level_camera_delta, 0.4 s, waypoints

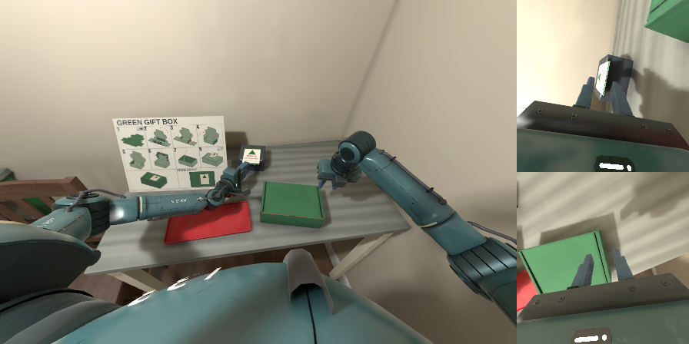R 237 448 384, 2 96 27, 99 1 -13, 36. L -52 496 517, 46 14 88, -4 99 -13, 31. Base. Head 12 45. Camera 1366, 0 71 71, 100 0 0

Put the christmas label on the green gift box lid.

R499500499501500500500 L496504506495492496500 B500500500 E500500
